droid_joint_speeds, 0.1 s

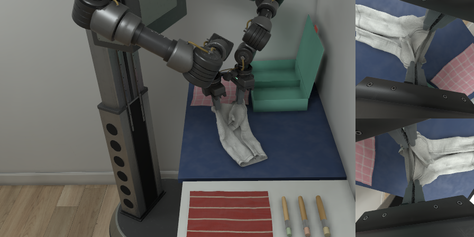R joints 60 -11 -107 94 -74 -33 139, 292 87 133, 3 12 -99, 82 -57 -4, 3. L joints 63 28 -101 109 -70 -25 43, 354 161 132, -10 -8 -99, -83 56 3, 3. Torso joints 935. Base. Camera 989 -1163 1093, -48 67 -57, 85 53 -9

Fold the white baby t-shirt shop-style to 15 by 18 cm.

[0.17, 0.31, 0.07, 0.08, 0.18, 0.24, -0.29, 1.00, 0.26, -0.32, -0.13, -0.41, 0.01, 0.40, -0.05, 1.00, 0.004, 0.000, 0.000, 0.00]
